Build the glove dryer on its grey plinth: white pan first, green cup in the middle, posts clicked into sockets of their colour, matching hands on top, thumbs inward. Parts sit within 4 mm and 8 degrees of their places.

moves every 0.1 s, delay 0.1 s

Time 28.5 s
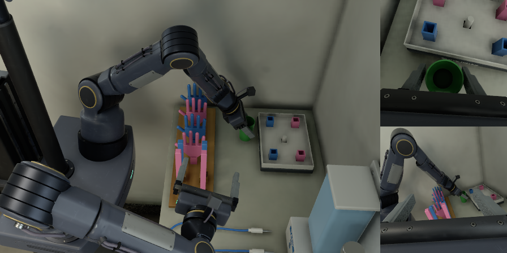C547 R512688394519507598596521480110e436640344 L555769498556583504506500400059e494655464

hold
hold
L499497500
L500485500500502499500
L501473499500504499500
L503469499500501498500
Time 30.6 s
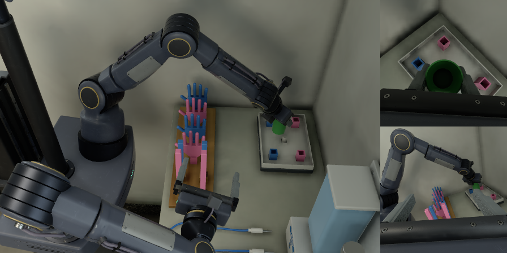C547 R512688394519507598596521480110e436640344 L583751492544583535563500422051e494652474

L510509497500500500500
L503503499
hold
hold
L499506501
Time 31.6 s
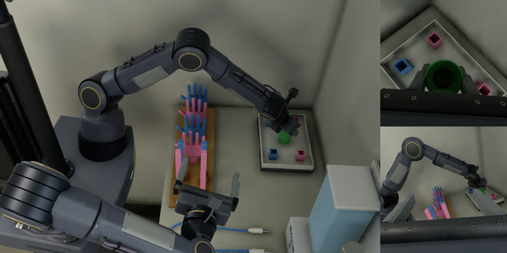C547 R512688394519507598596521480110e436640344 L587762491544583535563500422052e501662472

L499500501
hold
L499500501500500500522
hold
hold
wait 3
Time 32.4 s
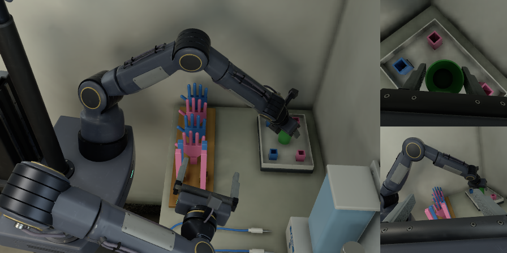C547 R512688394519507598596521480110e436640344 L587762491543583535563500422073e501662472

L498497499
L494487496
L489475492
L483463486500501500500
L477457480500502500500
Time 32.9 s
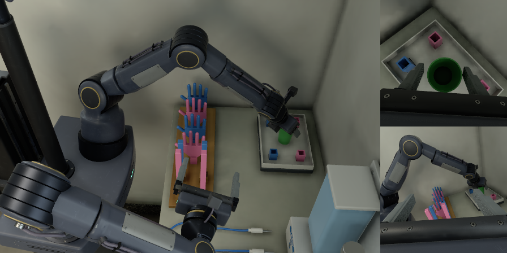C547 R512688394519507598596521480110e436640344 L585757489544583535563500422073e498658471

L472455475500504500500
L469460472500506500500
L466464468500509500500
L464471466500511501500
L461475463499512501500
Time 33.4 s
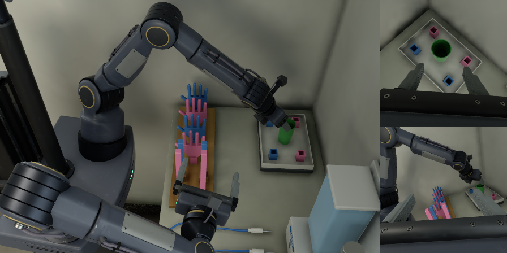C547 R512688394519507598596521480110e436640344 L570736476547583531555500417073e481641471

L459480464499512501500
L457482464500512501500
L456483466500512501467
L454482468500511501500
L452480471500510501500
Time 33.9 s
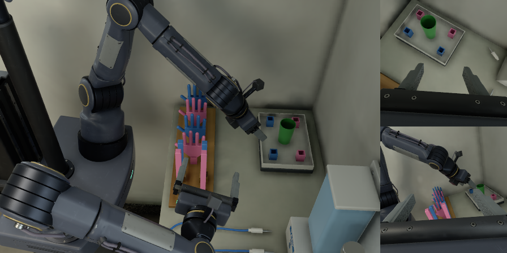C547 R512688394519507598596521480110e436640344 L548725457552583519536500407073e462630475

L452480475500508501500
L451479476500507501500
L450479479500507501500
L448480480500507500500
L447483482500508500500
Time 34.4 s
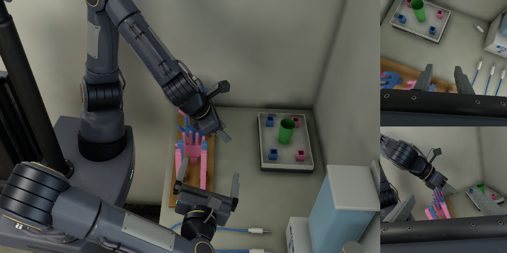C547 R512688394519507598596521480110e436640344 L523715443553584511520500402040e446626487

L446487483500509501500
L444494483500511502500
L447503484500512501500
L460515487500511501500
L476525491500509501500
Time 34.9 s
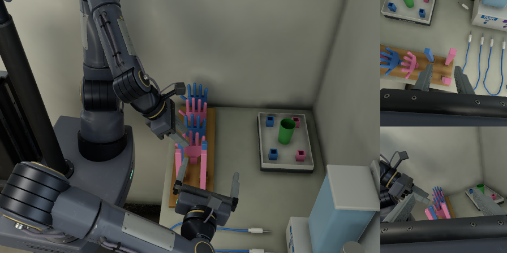C547 R512688394519507598596521480110e437640344 L495710435554584501502500400040e439626500

L493530495500506501500
L504531498
L510530500
L512529500
L511527500
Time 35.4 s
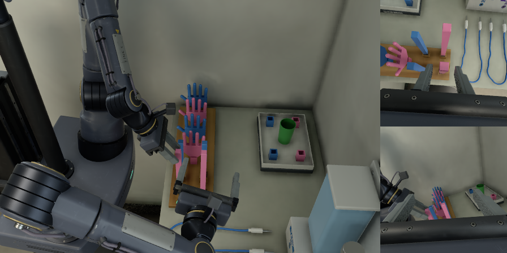C547 R512688394519507598596521480110e437640344 L491725432553585497493501400040e440625490

L509524501
L505514501
L501505501
L499500501
hold
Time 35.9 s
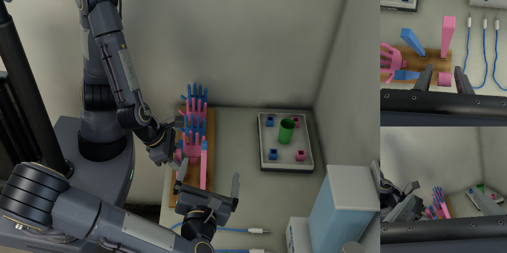C547 R512688394519507598596521480110e436640344 L496735431553585497493500400040e443625479

L499499501500500500460
hold
hold
hold
hold
hold
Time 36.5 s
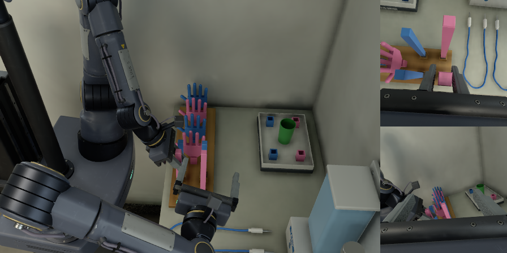C547 R512688394519507598596521480110e436640344 L496735432553585497493500400021e443625479

hold
hold
L499497501
L499487501
L499475501
L499465501
